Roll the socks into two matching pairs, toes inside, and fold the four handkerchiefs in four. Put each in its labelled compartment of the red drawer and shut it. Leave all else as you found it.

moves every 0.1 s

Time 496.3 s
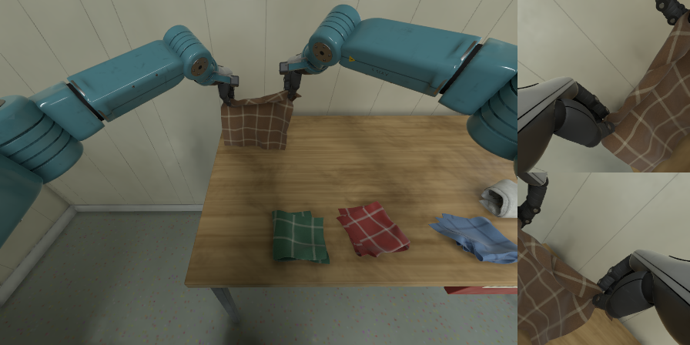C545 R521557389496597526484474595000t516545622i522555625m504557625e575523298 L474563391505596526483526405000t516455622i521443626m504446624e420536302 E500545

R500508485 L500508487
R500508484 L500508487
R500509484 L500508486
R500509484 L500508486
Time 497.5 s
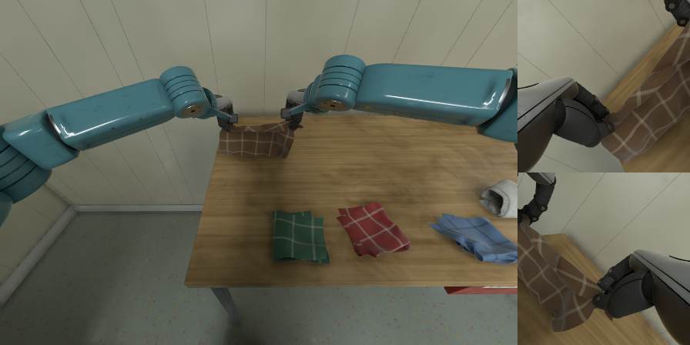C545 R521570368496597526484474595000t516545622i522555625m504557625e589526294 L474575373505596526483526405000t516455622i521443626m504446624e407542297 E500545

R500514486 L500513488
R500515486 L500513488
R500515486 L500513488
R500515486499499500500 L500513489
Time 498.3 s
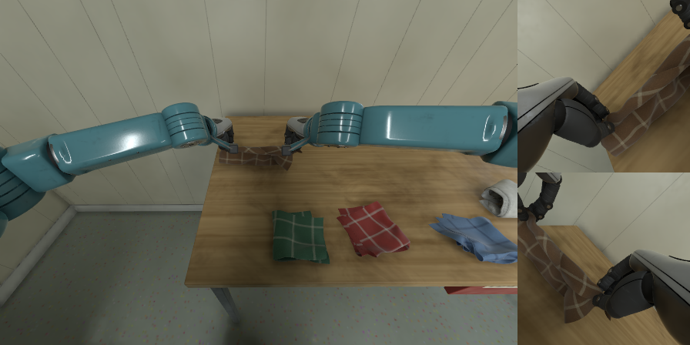C545 R521583357496597525484475595000t516545622i522555625m504557625e594532292 L474586363505597526483526405000t516455622i521443626m504446624e402548295 E500545

R500516488 L500513490
R500515489 L500512490
R500515490 L500512490
R500515490 L500512490
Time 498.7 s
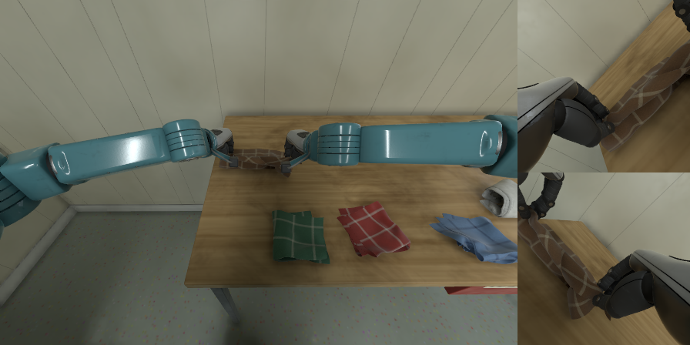C545 R521589352496597525484475595000t516545622i522555625m504557625e595535292 L474591359505596526483526405000t516455622i521443626m504446624e400550293 E500545

R500515490 L500512491
R500514490 L500511491
R500513490 L500511490
R500512490 L499510491
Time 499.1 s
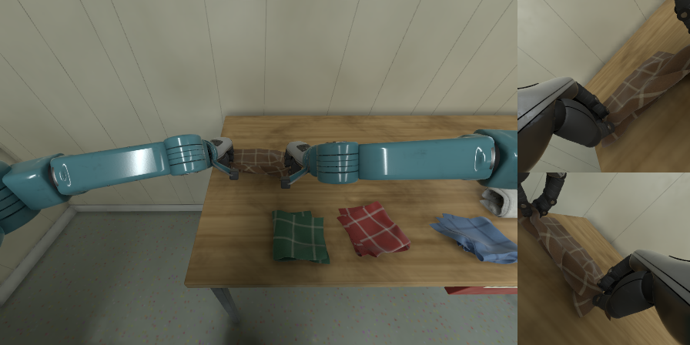C545 R521595348496597525484475595000t516545622i522555625m504557625e596538291 L474596355505597526483526405000t516455622i521443626m504446624e399553292 E500545

R500511489 L500509491
R500510489 L500508491
R500509490 L500507491
R500508490 L500507491
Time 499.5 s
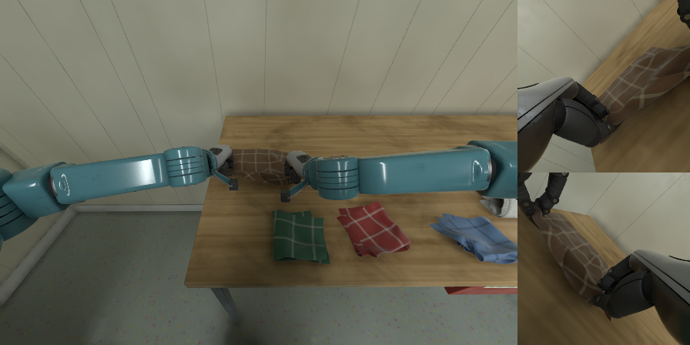C545 R521599343496597525484475595000t516545622i522555625m504557625e597541291 L474599351505596526483526405000t516455622i521443626m504446624e398556291 E500545

R500507491 L500507491
R500507492 L500505492
R500504495 L500503496
hold
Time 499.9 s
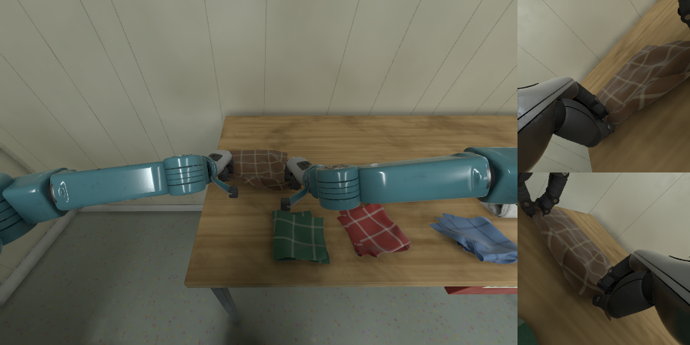C545 R521601340496597525484474595000t516545622i522555625m504557625e597543291 L474601349505596526483526405000t516455622i521443626m504446624e397557290 E500545

hold
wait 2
R501501499i497477488 L500500499
R501501498t503522489i497483492m500490495 L500500498t502480490i499520491m500507496
R500501498t500504498i498495497m500497498 L500500498t500497499i500508497m500500499
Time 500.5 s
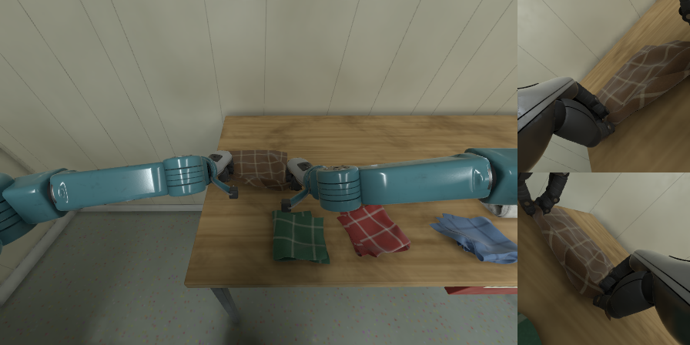C545 R521601340496597525484475595000t514545622i518556625m504557625e597543290 L474601348505597526483526405000t516456622i521443626m504445624e397557290 E500545

R499500498t500492502i501502500m500501500 L500500498t499508503i500499500m500496501
R499500498t502487502i504506500m501505500 L499500498t499513503i500495500m500492501
R500499498i502503500m500503500 L499499498i500496499m500495501
R500499498t500489501i501507501m500506500 L500499498t500510501i500493500m500494501
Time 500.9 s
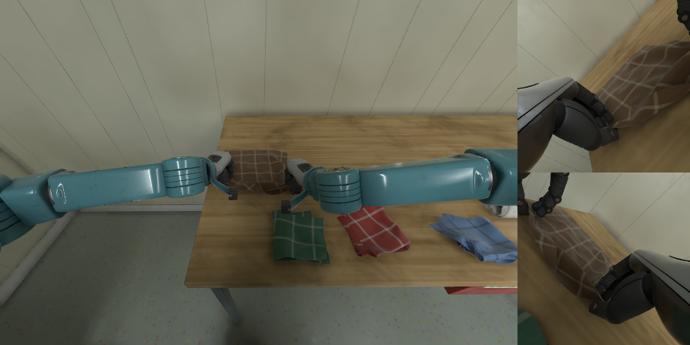C545 R521601339496597525484475595013t515533624i521560625m504561625e597543290 L474601347505597526483526405013t515467625i521440625m504439625e397557290 E500545

R500499498t500495500 L501500498t500505500
L500500498m500497500
R500500499t500499500m500502500 L500500498e500496501
R500500497499502500500 L500500495499498501500t500501500i500499500m500499500
